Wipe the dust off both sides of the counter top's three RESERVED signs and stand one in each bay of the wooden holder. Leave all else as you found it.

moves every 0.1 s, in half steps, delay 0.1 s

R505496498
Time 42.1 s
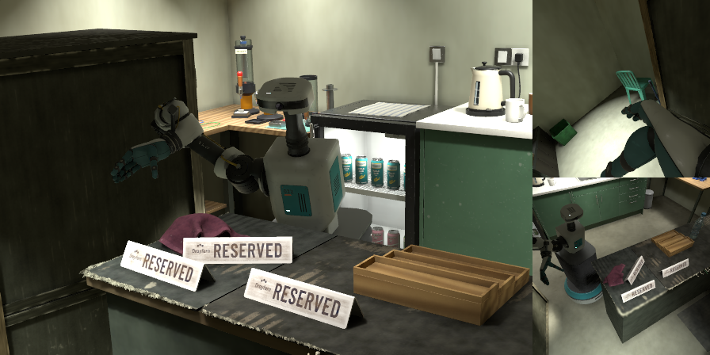C514 R404620745483552416402498518096t515488623i521606624m504606625r487607622l472604602e416606855

Rm500498500
Ri498500500m500481499r500489501l500498501
R504494500i496500500m500456485r500458494l502476507
Ri495500500m502444462r502436467l506446496
Rm502458456r503448447l507438468
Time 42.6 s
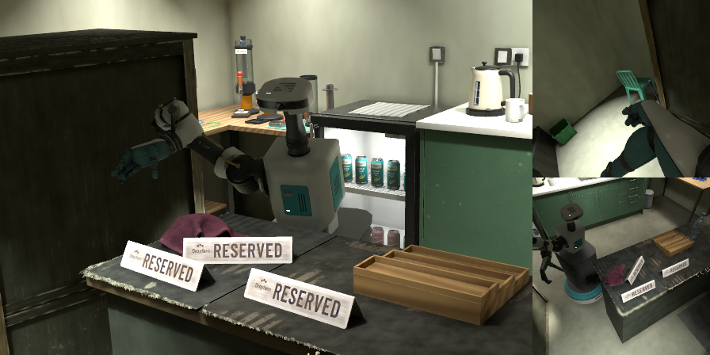C514 R405620745484553417402498518076t515488623i517605624m505553600r488551604l476564606e416606855

Ri498500500m502481468r502475456l504461454
Rl502488462
Rm500499493
Rm500500495r500501495l501501494
R504492500l500500498
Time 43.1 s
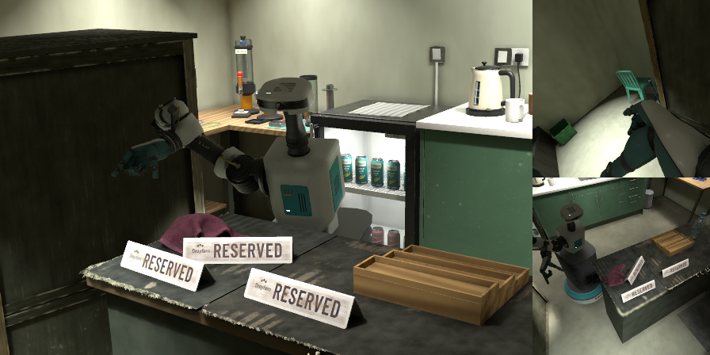C514 R405620745484553417402498518072t515488623i516605624m506543576r490539570l479539561e416606855

R504486500e496496500
R506476500e499480502
R506466502497500501500e502462505
R506458500e508446506
R506454500e515430506
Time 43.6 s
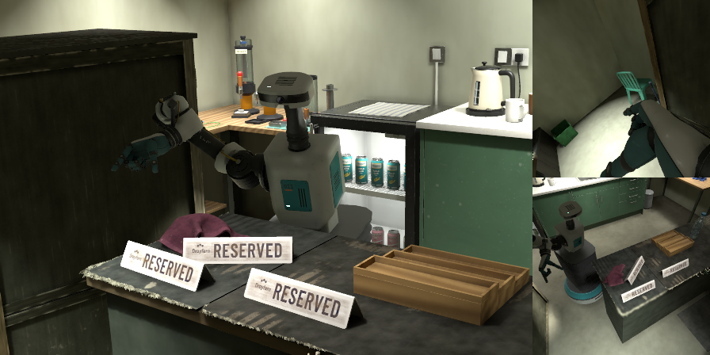C514 R405614746483552416402498518072t515488623i516605624m506544574r490540566l478539560e418597857

R504446500e520418508
R504440500e526412506
R504442500e522418505
R505450498e512428503
R505452498e510432502
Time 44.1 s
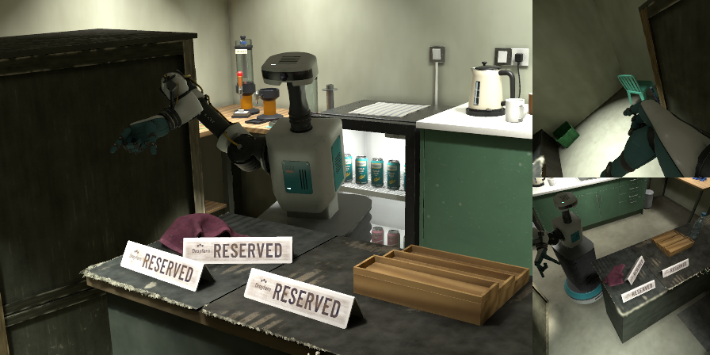C514 R405600746483552416402498518072t515488623i516605624m506544574r490540566l478539560e426574858

R503452499e510434502
R504454500e508438501
R504454500e507440499
R503452499e509438499
R503452497e507438499
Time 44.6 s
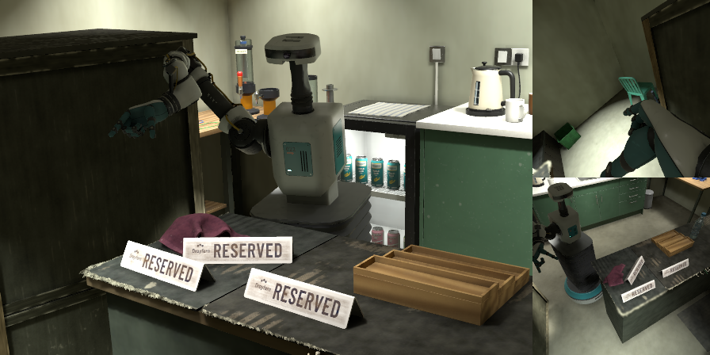C514 R405590746483552416402498518072t515488623i516605624m506544574r490540566l478539560e430556858

R503456497e505442498
R503452497e505442498
R503454499e505444498
R504454500e503446499
R503454497e503444497
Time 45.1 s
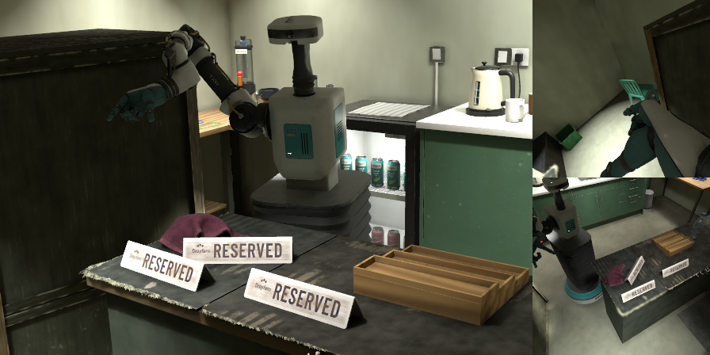C514 R405579746483552416402498518072t515488623i516605624m506544574r490540566l478539560e434539857

R503448497e505444498
R503452497e503448497
R503456497e501450498
R503456497e499450497
R503454497e499450497
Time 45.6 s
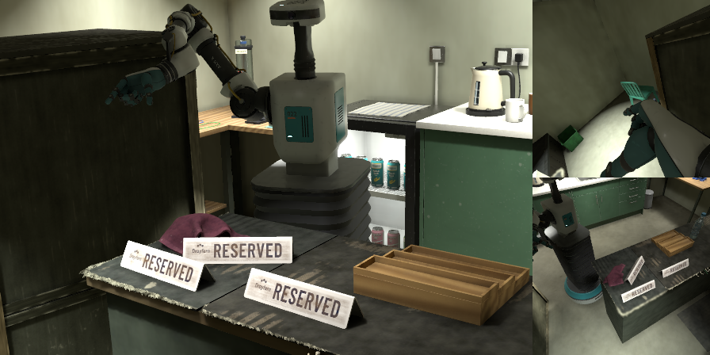C514 R405566746483552416402498518072t515488623i516605624m506544574r490540566l478539560e437524856

R503450497e501450498
R502452496502500501500e498452499
R502454496e496454498
R502456496e496456498
R503458497e496456500
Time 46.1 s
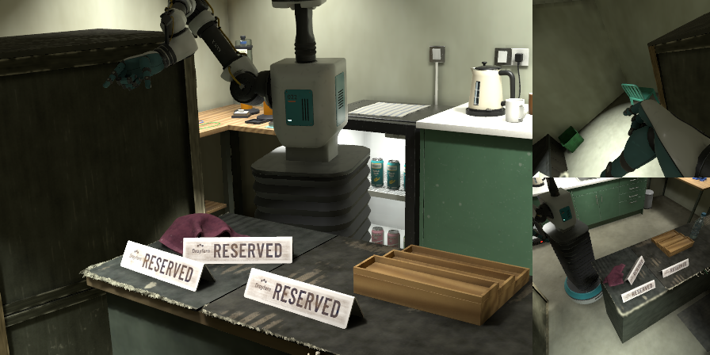C514 R405555745483552416402498518072t515488623i516605624m506544574r490540566l478539560e439510855

R503458497e494458500
R503456497e494456500
R503452497e496456500
R503456497e494458500
R503458497e492460499
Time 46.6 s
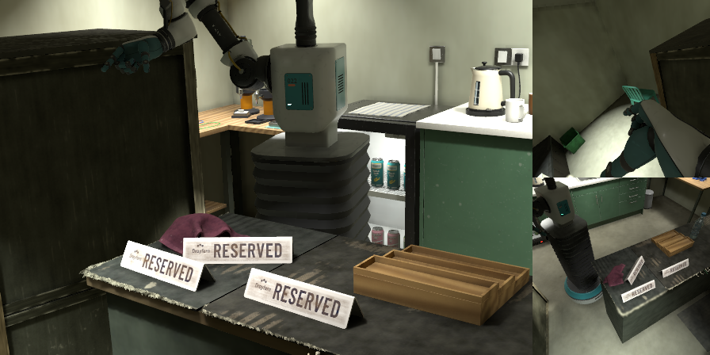C514 R405546745483552416402498518072t515488623i516605624m506544574r490540566l478539560e440497854

R502464496e488460497
R502472496e488468497
R502480496e487482499
R503490497
hold
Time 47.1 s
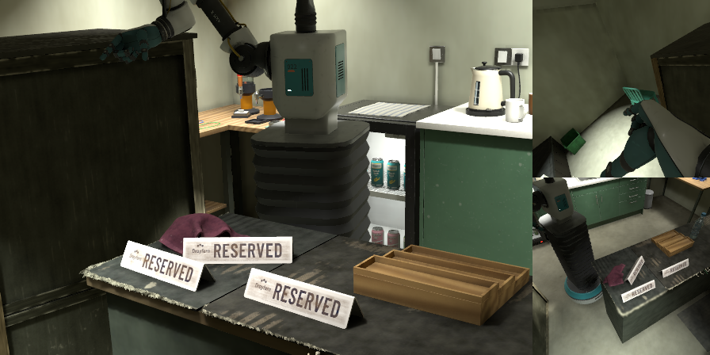C514 R405540745483552416402498518072t515488623i516605624m506544574r490540566l478539560e439488853

hold
hold
hold
hold
B500501501
B503507505
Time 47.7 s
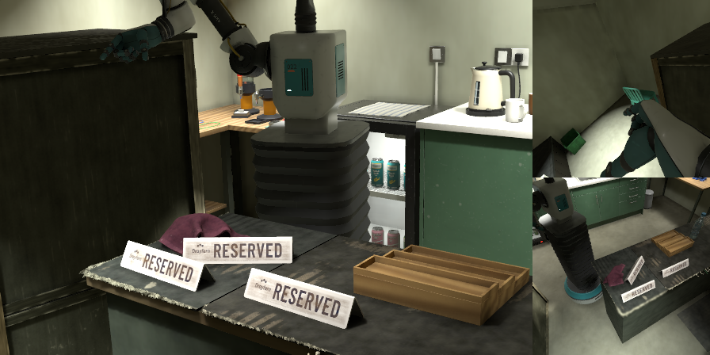C514 R405540745483552416402498518072t515488623i516605624m506544574r490540566l478539560e440489853

B507519512
B512532519
R516496483502500501500 B517544527
B520553533
R510496487 B522560537
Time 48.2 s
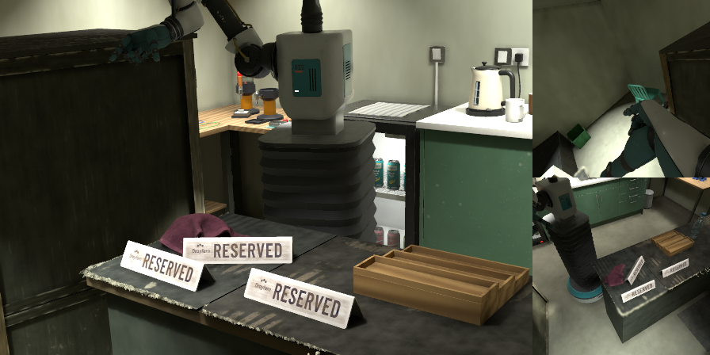C514 R424540725490552415401498511072t515488623i516605624m506544574r490540566l478539560e455486833

B522562538
B523563539
B521559537
B519552533
B515543527
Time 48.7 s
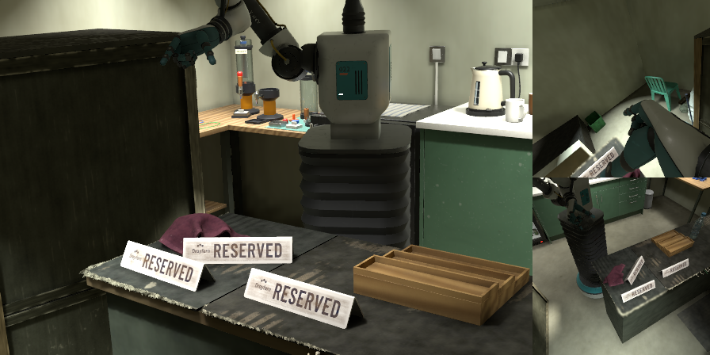C514 R459540693500552415400498499072t515488623i516605624m506544574r490540566l478539560e474489804

B512532520
B507519512
hold
hold
hold
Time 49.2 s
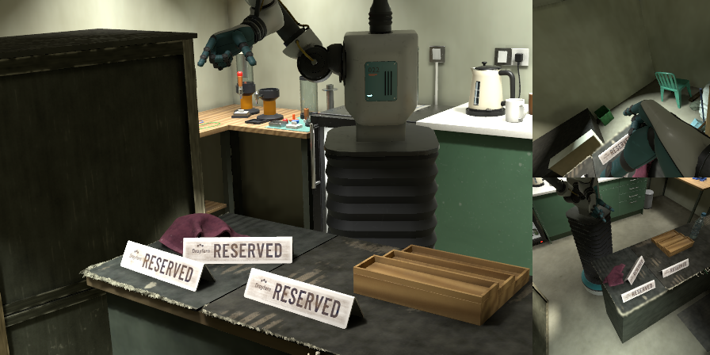C514 R475540682504552415400498494072t515488623i516605624m506544574r490540566l478539560e481490796

hold
hold
hold
hold
hold
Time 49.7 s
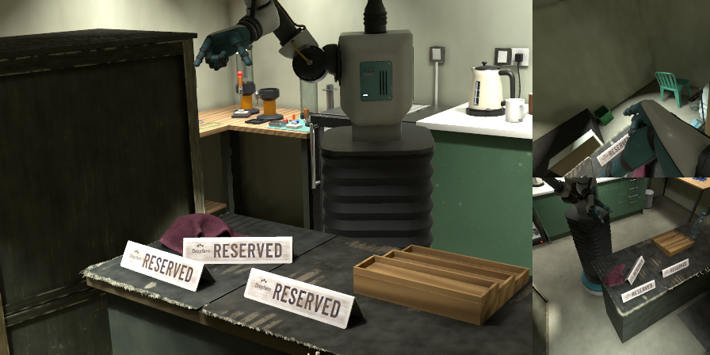C514 R474540683504552415400498494072t515488623i516605624m506544574r490540566l478539560e483488795

hold
hold
R503498499
hold
R510502496501500498500
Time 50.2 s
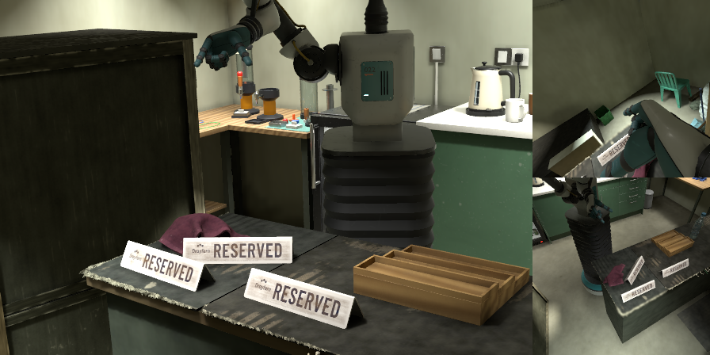C514 R474540683504552415400498494072t515488623i516605624m506544574r490540566l478539560e482488795

R514506497500498494500
R517512496501496487500
R519516495501496483500
R525520493501494477500
R534522492502494473500
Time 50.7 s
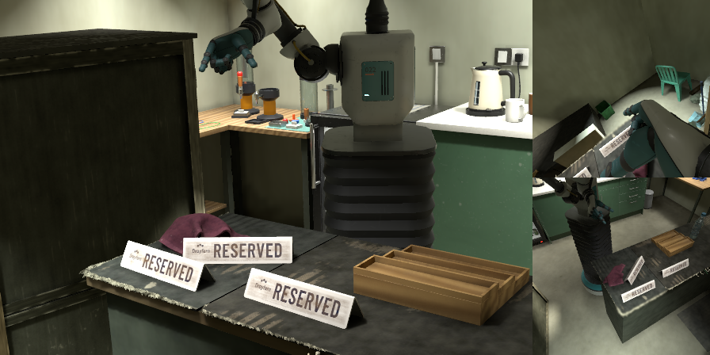C514 R477543682511552415401507492072t515488623i516605624m506544574r490540566l478539560e479491795

R542524492502492468500
R547524491501490466500
R553522492499490461500
R558518491499488456500
R563512489497488454500
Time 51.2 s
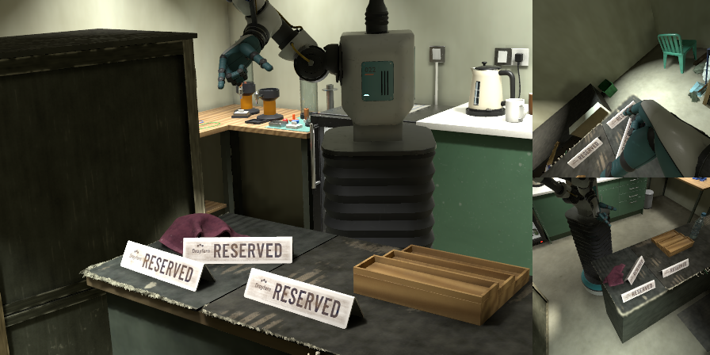C514 R490550681535545418410540484072t515488623i516605624m506544574r490540566l478539560e472496794

R567504489496488451500
R570494488493488448500
R570480488492486447500
R566468486491488444500
R562454486487490443500
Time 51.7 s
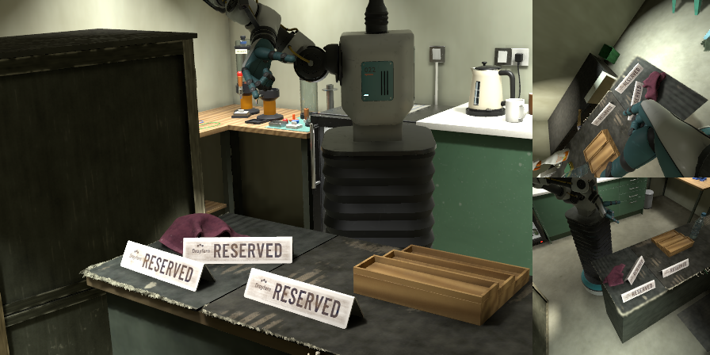C514 R505547678556523420434571474072t515488623i516605624m506544574r490540566l478539560e465504793

R554440485483490441500
R545426486481492442500
R528416484479496441500
R517408481478500443500
R499404480476506443500
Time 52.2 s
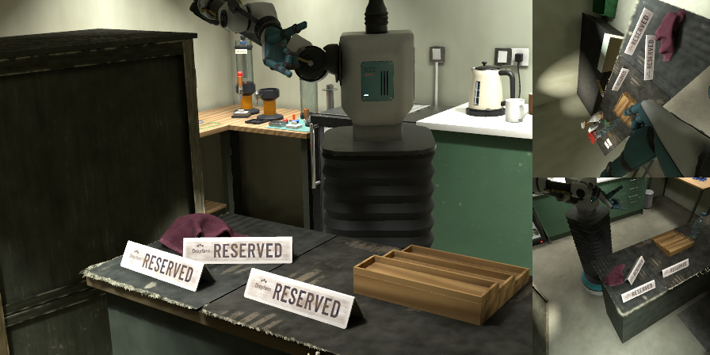C514 R516527675560476424482589458072t515488623i516605624m506544574r490540566l478539560e460512792

R481400479474510442500
R461402480474516442500
R440408477476520443500
R422416479478526443500
R407430479482530445500
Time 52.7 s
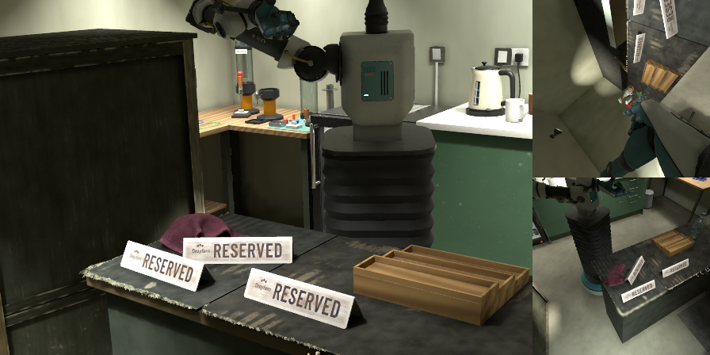C514 R505505671531441425515581443072t515488623i516605624m506544574r490540566l478539560e456518791

R393444482485536446500
R381466485492540447500
R373486489495542448500
R369508494502544449500
R368530500508546449500
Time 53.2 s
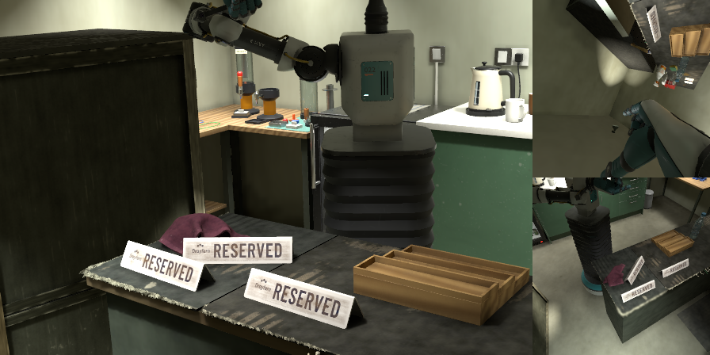C514 R474495667478433430527565429072t515488623i516605624m506544574r490540566l478539560e454524791

R372550506513546451500
R378568513520546452500
R387586518523544453500
R398600527530542454500
R411610533532538453500
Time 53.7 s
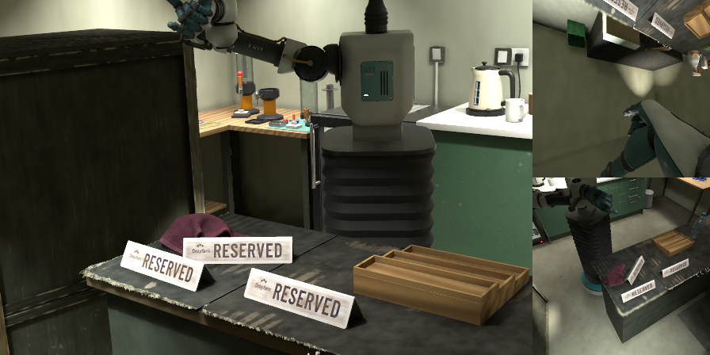C514 R437516671426467441527566429072t515488623i516605624m506544574r490540566l478539560e451531790

R425616536537532452500
R437622537537526452500
R450626538538520451500
R465626533534512449500
R481628525531504446500
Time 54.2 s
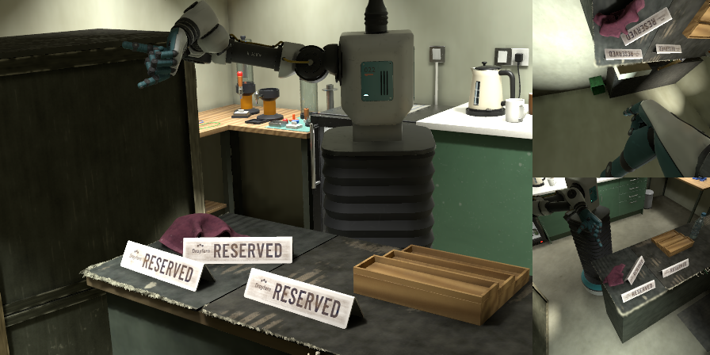C514 R422545680412512454540572443072t515488623i516605624m506544574r490540566l478539560e449543789

R497624514525496443500
R510614502518490445500e497578475
R523598492512486449500e501582472
R533586483508482454500e503580471
R541574478504480458500
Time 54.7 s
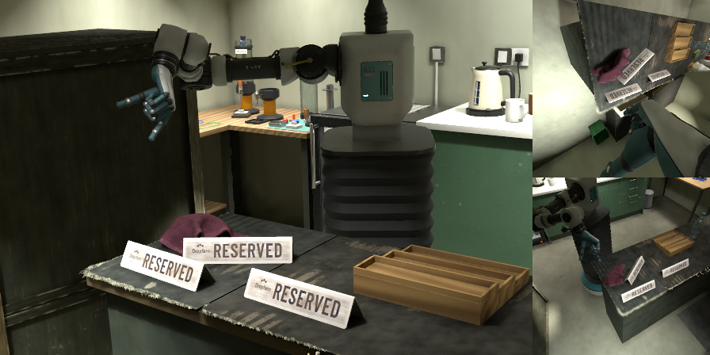C514 R424578681435560454576553461072t515488623i516605624m506544574r490540566l478539560e448562783

R547566474502480460500
R550556473498480462500
R553546472497478466500
R554538475496478468500
R554530475497480471500
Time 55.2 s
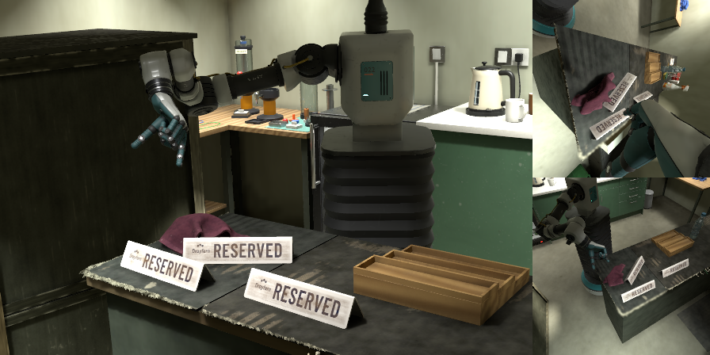C514 R436592674463575445593528476072t515488623i516605624m506544574r490540566l478539560e451576775

R550524477495482474500
R548518479494484478500
R544514483495484481500
R538510486494486482500
R531506489495490487500
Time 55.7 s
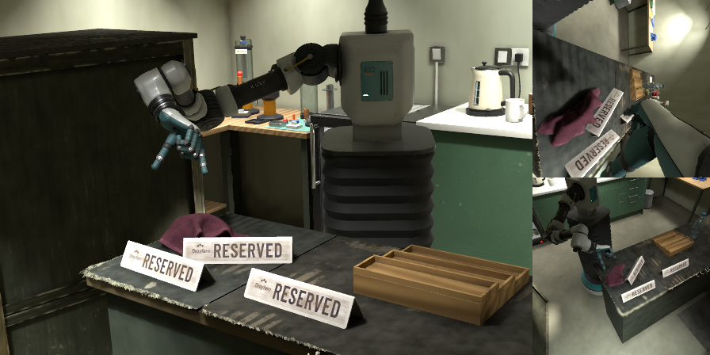C514 R449598669488578438599507490072t515488623i516605624m506544574r490540566l478539560e454584768

R523502490496492490500
R520500493499494493500
R512498496500496496500
hold
hold
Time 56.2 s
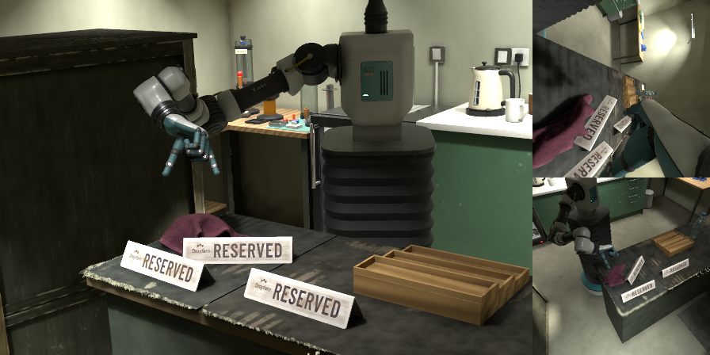C514 R453600666497577436600500495072t515488623i516605624m506544574r490540566l478539560e455586766

hold
hold
R506496502
R507494503
R506494502
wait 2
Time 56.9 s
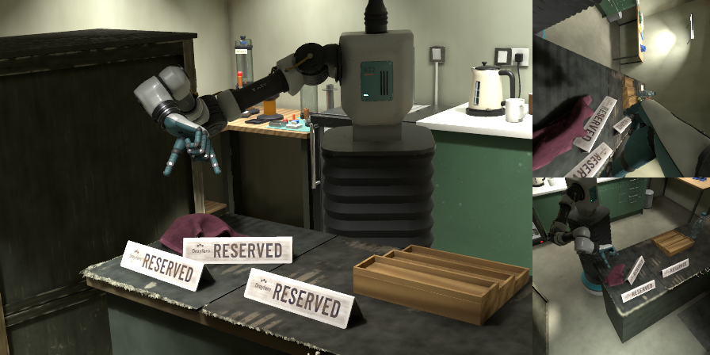C514 R454599667497577436600500495072t515488623i516605624m506544574r490540566l478539560e455585767

R504516502t500501500i500499500
R504536502t500510503i500491503m500500499r500500498l501500499
R502558501t500504501i500496501m501500500r500500499l501500500
R502564501t500513501i500486501
R503562499t500509502i500491502m500500499l500500499
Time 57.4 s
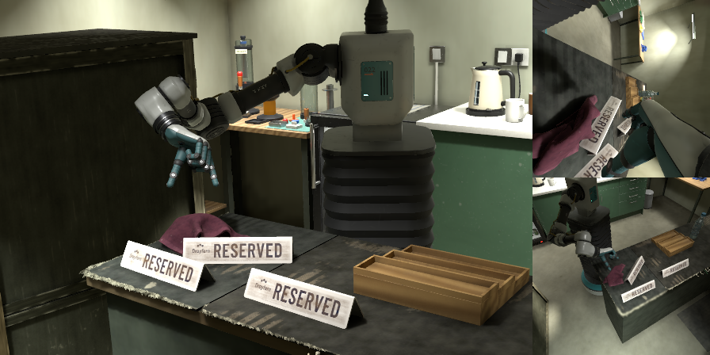C514 R454610667497577436600500495061t515494625i516597626m507544574r490540566l479539559e456589768

R502548501t500522503i500480502m500500497r500501498l500500498
R502528501t500503499i499502498m499500500r500500501l500500501
R504508502499500502500t500499498i500501498r500500501l500500501
Ri500510497m500500502
Rt500495498i500501499
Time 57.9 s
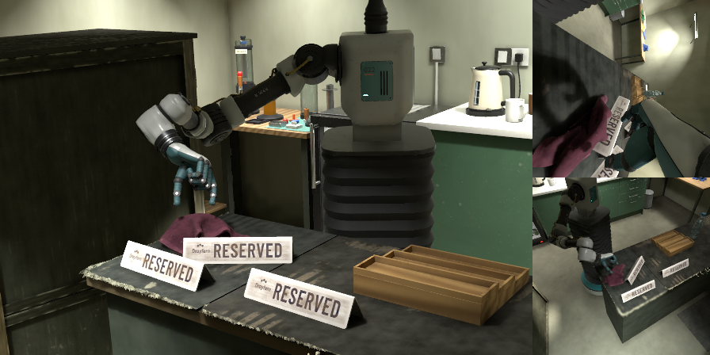C514 R454617667497576436600500495048t515504625i515591625m506543574r490540566l479539559e458592769

Rt500504500i500493500
R502510501t500501499i500498500
R502534501
R504554502t500499500
R502562501
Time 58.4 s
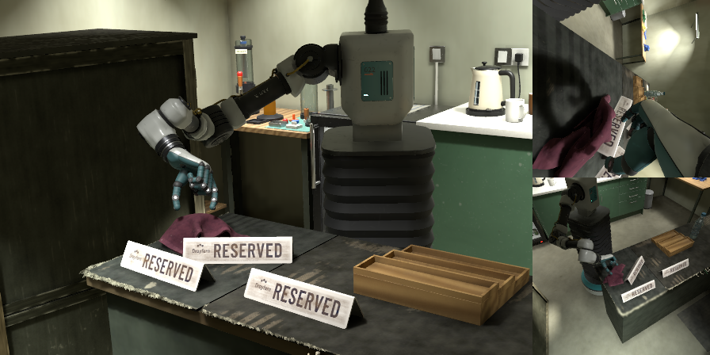C514 R454624667497576436600500495047t515505624i515589625m506544574r490540566l479539559e459594769

R502564501
R504562502
R504548502
hold
R502504501
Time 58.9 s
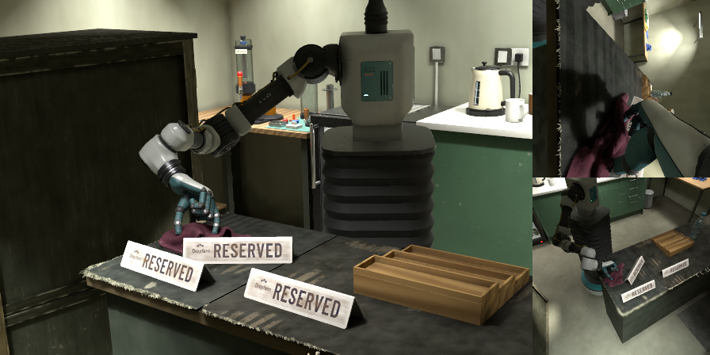C514 R454636667496576435600500495047t513504624i515589625m506544574r490540566l479539559e463600769

Rt502500500
Rt502504500i500494500
hold
hold
Rt502504500i500494500
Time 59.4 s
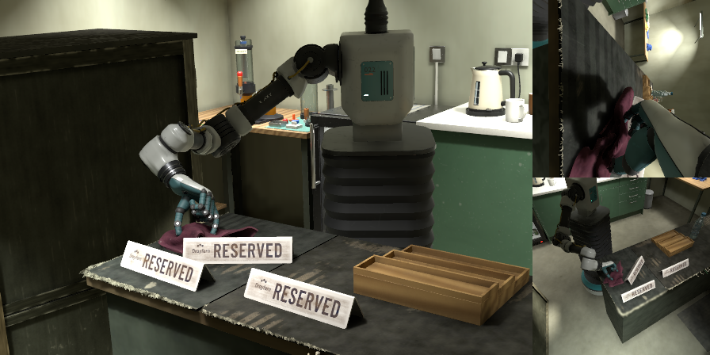C514 R454636667496576436600501495041t513506624i515582625m506544574r490540566l479539559e463600769

Rt502504500
Rt502504500i500495500
Rt502505500i500495500
Ri500495500
Rt502500500i500495500
Ri500495500
Ri500495500
Ri500495500
Ri501495500
Ri501494500
hold
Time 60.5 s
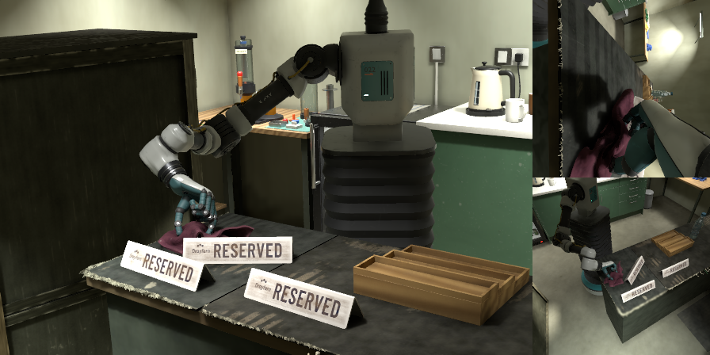C514 R454636666496576436600501495037t513506624i515573626m506543574r490540566l479539559e463600768

Ri500494500
Ri500494500
Ri500493500
Ri500493500
Ri501492499
Ri501491499
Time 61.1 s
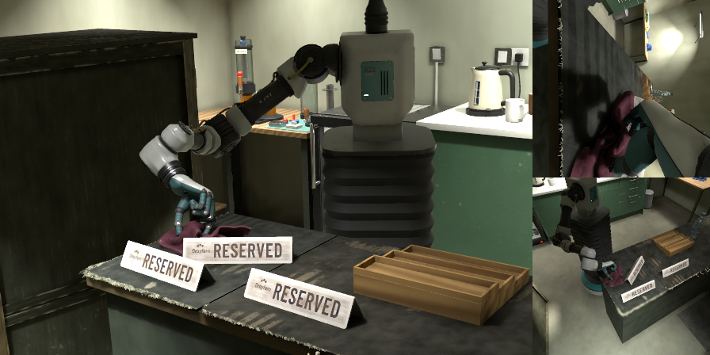C514 R454636666496576436600501495034t513506624i515566626m506543574r490540566l479539559e463600768

Ri501491499
hold
Ri501493500
Ri501493500
Ri501492499
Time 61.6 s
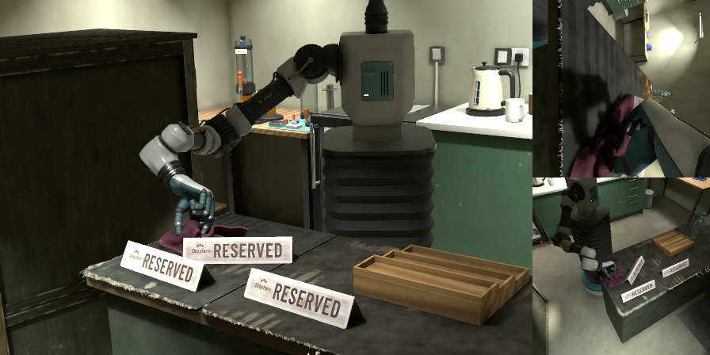C514 R454636666496576436600501495031t513506624i515559627m506544574r490540566l479539559e463600768

Ri501490498
Ri501490498
hold
Rt502509501i501492498
Rt502516500i502488496m500500498r500500498l500500498
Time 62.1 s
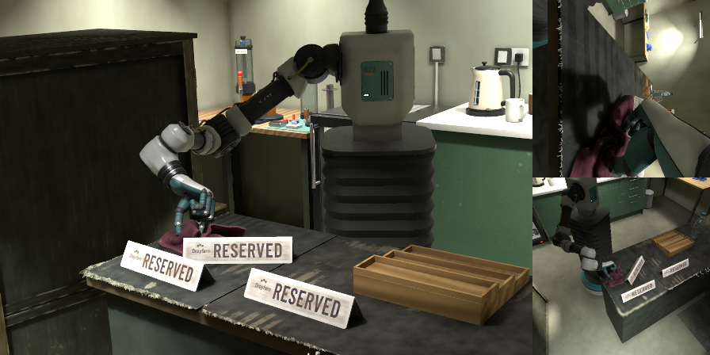C514 R454636666497576436600500495028t513505624i516552626m506544574r490540566l479539559e463600768

Rt503523499i503482493m500500497r500500497l501500497
Rt503522498i504481492m500500497
Rt503522497i503481491m500500497r500500497l501501497
Rt503522497m500500497r500500497
Rm500500497l501501498
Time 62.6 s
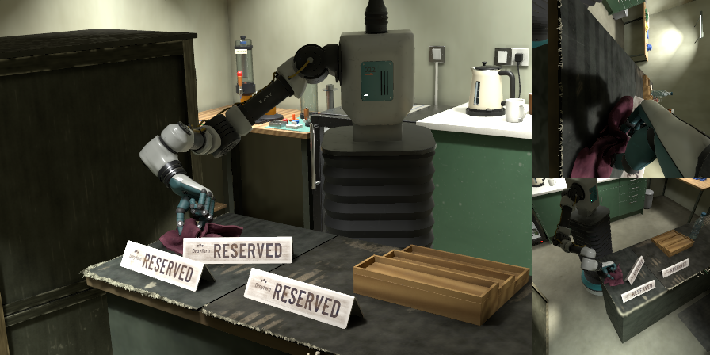C514 R454636666496576435600501495017t513513624i517547624m506544570r490540562l479540556e463600768

Rm500500497r500500497l500500498
Rt503521497m500500497l500500498
Rm500500497r500501497l500500498
R503478503m500500497l500501498
R504450502r500501498
